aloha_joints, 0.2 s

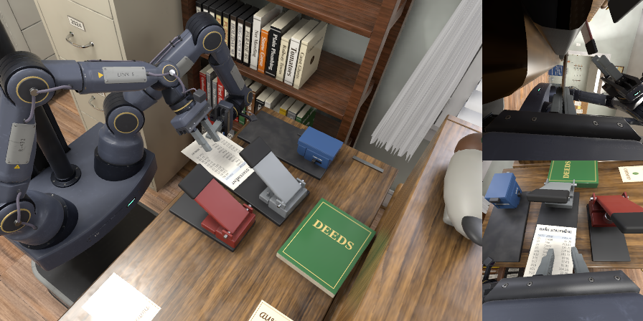R joints -82 51 -15 79 -36 58 82, 348 255 113, 63 5 -78, 8 -100 0, 33. L joints 53 38 -14 101 37 110 -75, 275 344 15, 13 -99 0, 0 0 100, 1. Torso joints 315. Camera 790 -311 907, -33 55 -77, 83 56 4
[0.923, 0.662, -0.253, 1.755, 0.649, 1.919, -1.318, 0.01, -1.437, 0.893, -0.270, 1.384, -0.627, 1.004, 1.434, 0.30, 0.315]

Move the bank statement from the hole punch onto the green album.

[0.924, 0.657, -0.255, 1.756, 0.650, 1.917, -1.317, 0.00, -1.435, 0.755, -0.285, 1.484, -0.641, 1.020, 1.392, 0.30, 0.315]
